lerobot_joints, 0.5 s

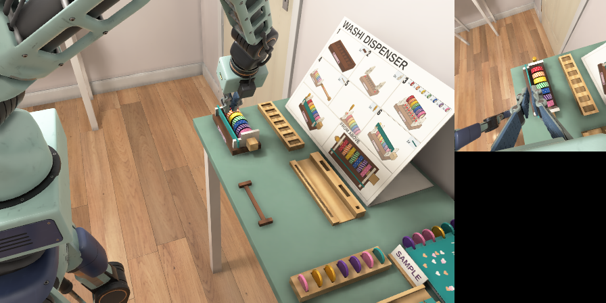R joints 24 52 48 110 -18 26 115, 486 232 120, 1 48 -88, 100 -2 0, 8. Torso joints 442. Base. Camera 212 -503 672, 25 70 -67, 94 -34 0
{"j1.pos": 24.5, "j2.pos": 52.1, "j3.pos": 47.7, "j4.pos": 109.6, "j5.pos": -18.0, "j6.pos": 25.5, "j7.pos": 114.9, "grip.pos": 6, "t1.pos": 442.4, "forward.pos": 0.0, "left.pos": 0.0, "turn_left.pos": 0.0}

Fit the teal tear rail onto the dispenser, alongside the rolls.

{"j1.pos": 30.0, "j2.pos": 48.8, "j3.pos": 52.7, "j4.pos": 110.2, "j5.pos": -17.2, "j6.pos": 31.0, "j7.pos": 114.4, "grip.pos": 36, "t1.pos": 441.3, "forward.pos": 0.1, "left.pos": 0.0, "turn_left.pos": 0.0}
